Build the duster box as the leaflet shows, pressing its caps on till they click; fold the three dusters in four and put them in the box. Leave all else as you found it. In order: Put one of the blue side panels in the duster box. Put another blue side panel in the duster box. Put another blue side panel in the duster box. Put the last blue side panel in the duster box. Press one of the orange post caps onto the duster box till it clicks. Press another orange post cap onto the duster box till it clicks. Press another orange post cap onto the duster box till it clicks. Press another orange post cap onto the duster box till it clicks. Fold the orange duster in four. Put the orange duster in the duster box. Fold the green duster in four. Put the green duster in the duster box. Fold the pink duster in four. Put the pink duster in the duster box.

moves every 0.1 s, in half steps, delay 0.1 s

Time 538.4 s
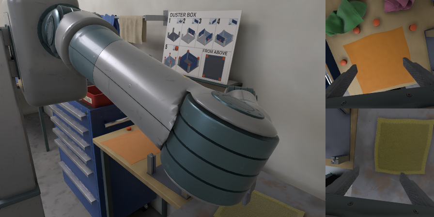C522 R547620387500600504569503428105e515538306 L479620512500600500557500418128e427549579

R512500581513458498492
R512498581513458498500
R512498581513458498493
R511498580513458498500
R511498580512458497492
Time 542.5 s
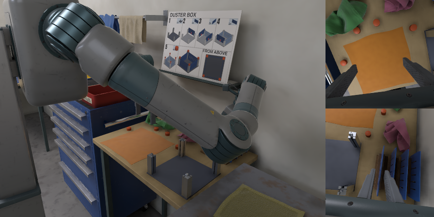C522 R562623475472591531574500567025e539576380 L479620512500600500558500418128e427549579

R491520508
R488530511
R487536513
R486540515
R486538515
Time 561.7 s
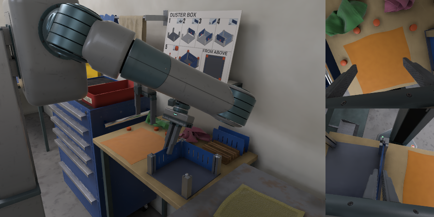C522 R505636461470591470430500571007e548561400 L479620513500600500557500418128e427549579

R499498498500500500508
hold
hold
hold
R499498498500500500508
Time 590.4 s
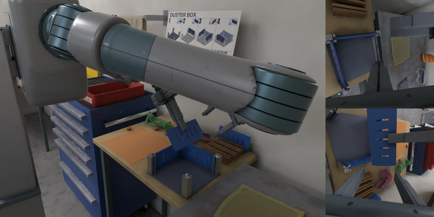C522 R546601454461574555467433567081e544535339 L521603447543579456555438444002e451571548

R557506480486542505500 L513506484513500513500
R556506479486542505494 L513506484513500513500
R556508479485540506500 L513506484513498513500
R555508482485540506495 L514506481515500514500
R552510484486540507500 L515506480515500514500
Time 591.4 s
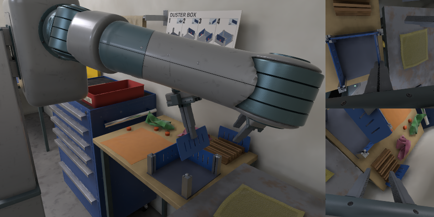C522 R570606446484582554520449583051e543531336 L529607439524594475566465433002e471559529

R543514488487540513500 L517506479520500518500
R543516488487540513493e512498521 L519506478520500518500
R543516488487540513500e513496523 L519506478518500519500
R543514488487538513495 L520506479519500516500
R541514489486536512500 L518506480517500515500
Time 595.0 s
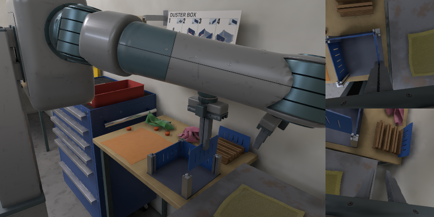C522 R589613441495589545569471566030e555531337 L537612430500600500571500430002e491542502

L498508501
L498506501500502500500
hold
L497500499
hold
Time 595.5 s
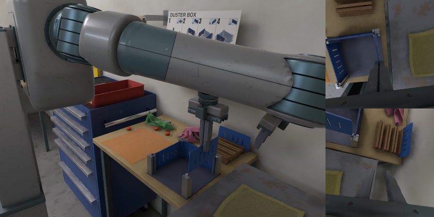C522 R589613441495589545569471566030e555531337 L537614430500600500570500429002e491543502

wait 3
L497502499
L497506499
L497510499
L496514501
L496516501
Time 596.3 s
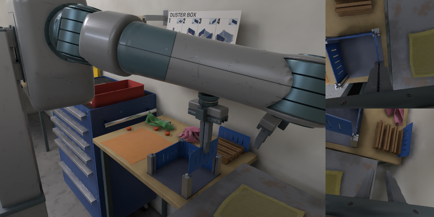C522 R589613441495589545569471566030e555531337 L538615430500600500570500429002e491543501

L496518501
L496520501
L497524499
L498528501
L498532501
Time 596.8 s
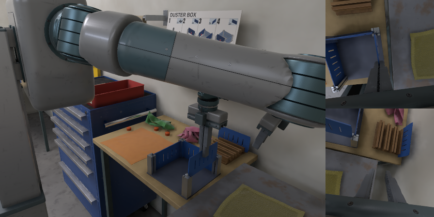C522 R589613441495589545569471566030e555531337 L537620430500600500570500429002e490546501

L497534499
L496534501
L496534501
L496534501
L497534499
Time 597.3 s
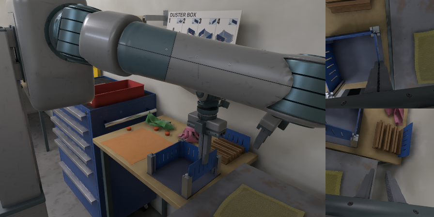C522 R589613441495589545569471566030e555531337 L537627430500600500570500429002e489550500

L497530499
L497526499
L496520501
L496516501
L496510501
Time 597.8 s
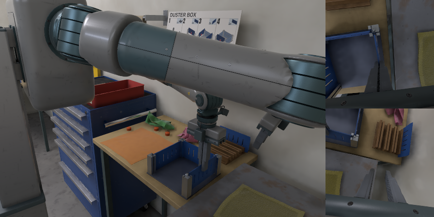C522 R589613441495589545569470566030e555531337 L538634430500600500570500429002e488553498

hold
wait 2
L497498499
hold
L497498499500500500510
L496498501499500498507
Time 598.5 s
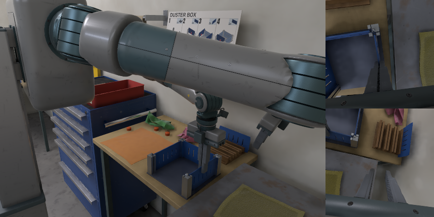C522 R589613441495589545569471566030e555531337 L537636430500600500570500429002e488554498

hold
hold
L498498501500500500508
L498496501
L497492499500500500505
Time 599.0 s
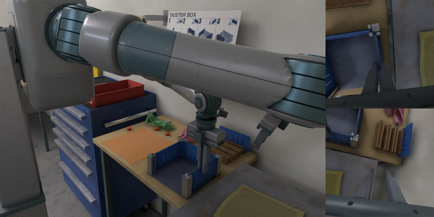C522 R589613441495589545569471566030e555531337 L537636430500600500570500429016e488554499

L497482499
L496472501
L495456503
R497498502 L493446507
R497500509 L484446519
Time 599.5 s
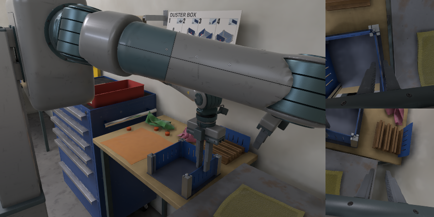C522 R589613441495589545569471566030e555531337 L537632430500600500570500429021e488552499

R495500518 L473452535500500500505e494486545
R495502528 L456466557
R493504536 L444478574
R494506541499502498500 L436488587
R492506544 L432494592501502502505
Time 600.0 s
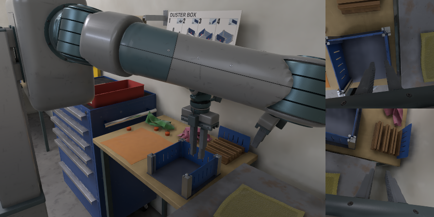C522 R588614445495589545569471566030e556532340 L531623438501600500570499429026e487549511

R492508544 L428496593
R493508543 L428498593
R493508543502502499500 L428498593
R494506545 L429498595500502500505
R493506546 L427496596
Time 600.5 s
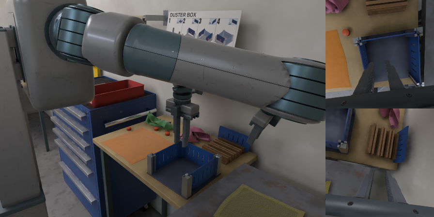C522 R588616454496589545569470566030e559534348 L518623458501600500570500428031e477548532

R493506546499502498497 L427496596
R492508544499502498497 L426496594
R493508543 L428496593499502503505
R493508543e510506546 L429496595
R492506544 L429496595
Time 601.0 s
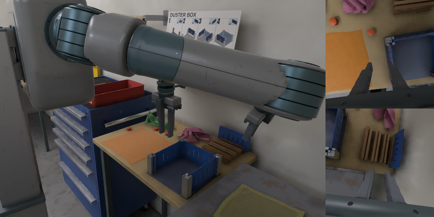C522 R587618464497589545570470565027e560537356 L503622478501600500569499427041e462546552

R493506546502502499500 L427498596
R493506543 L426498594501500502505
R493508543501502497500 L428498593
R493506543 L428496593500502500500
R493508546 L429498595
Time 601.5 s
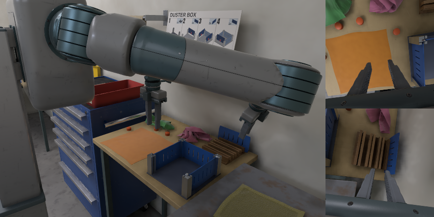C522 R586620473498589545570470564027e562538364 L488622497500600500568500427046e443543568

R493506546 L427498596500502500504
R493506546 L428504593
R493508543 L428508593
R493508543 L428516590
R492508544500502500500 L430520589
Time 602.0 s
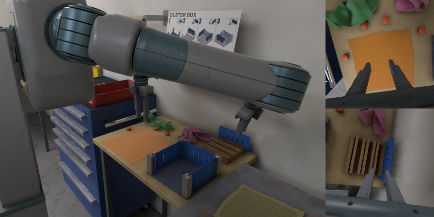C522 R585622482498589545570469564027e562540373 L474622517500600499568499426050e418539580

R493508543 L430526589
R493508543e500506553 L432528588
R494508538 L436528583
R493506536 L442524571
R495504525 L456518552
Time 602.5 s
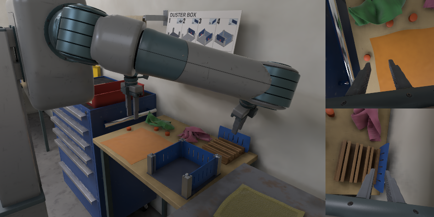C522 R584624492498589545571470564027e562542382 L460628536500600499568499426050e394537584

R497502517 L470510535
R500500507 L484504519
L493500507503502501500
R497498499
hold
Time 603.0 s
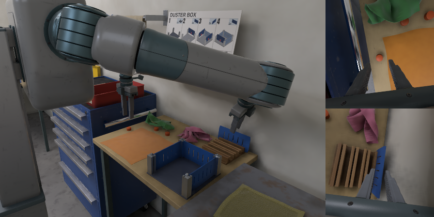C522 R584625496499589545571469563027e562542386 L454630544500600499567499426050e384536585

L499498498500500500500
hold
hold
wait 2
R501498497 L501498497
R501498494 L502498496
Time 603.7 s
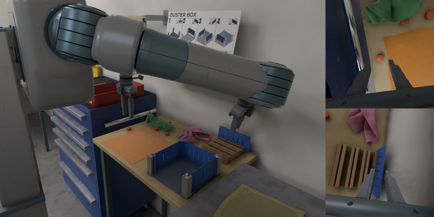C522 R583625496499589545571469563027e562542386 L454631544500600500567500426050e384536585

hold
hold
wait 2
R498500501
R498504501
R498508504
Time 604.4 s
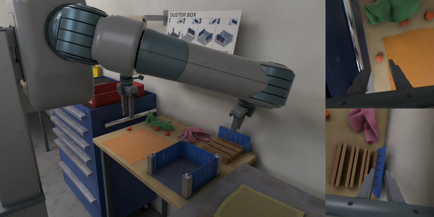C522 R584625495499589545571469563027e562542385 L454630544500600500567500426050e385536585

R497514507
R498518508
R498520508
R498520508
R498518508
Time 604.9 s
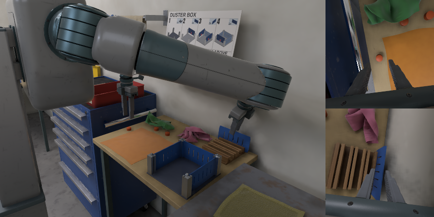C522 R584628497498589545571469564027e562544388 L454630544500600500567500426050e385536585

R498516508
R499514506
R498510504
R498506501
hold
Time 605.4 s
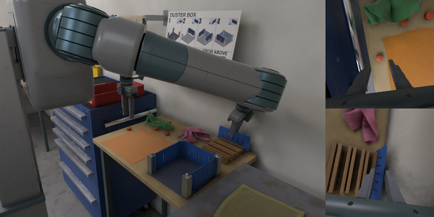C522 R583632499498589545571469564027e561547390 L454630544500600500567500426050e385536585

hold
R499498498500500500496
hold
hold
hold
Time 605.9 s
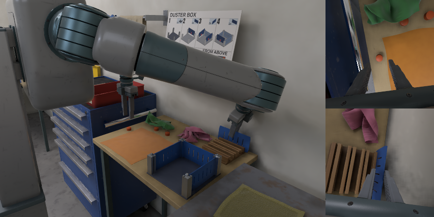C522 R584633499498589545571469564023e560547391 L454630544500600500567500426050e385536585

R499498498500500500493
hold
R498498497502500499493
hold
hold
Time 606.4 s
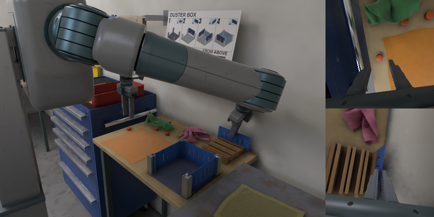C522 R583633499499589545571469563009e561547391 L454631544500600500567500426050e385536585

hold
hold
hold
R499498498500500500503
R499498498500500500491
hold
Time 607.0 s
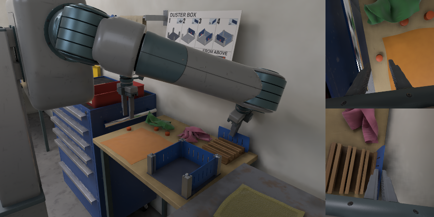C522 R583633499499589545571469563011e561547390 L454630544500600500567500426050e385536585

hold
hold
R502498499501500497500
hold
hold
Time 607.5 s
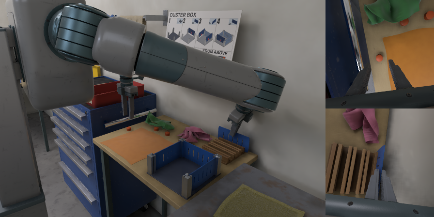C522 R583633499498590544571471564006e560547391 L454630544500600500567500426050e385536585

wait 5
R500496500
R500494500
R500490500
R502486499
R502480499
R502476499
R502472499
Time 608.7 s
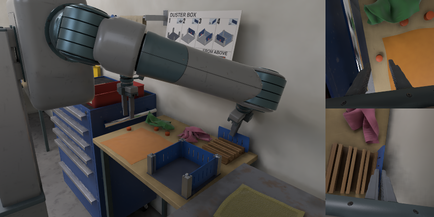C522 R583633499497590544571471564006e561547391 L454631544500600500567500426050e385536585

R503476501
R505480504
R505478504
R505478504
R504478502
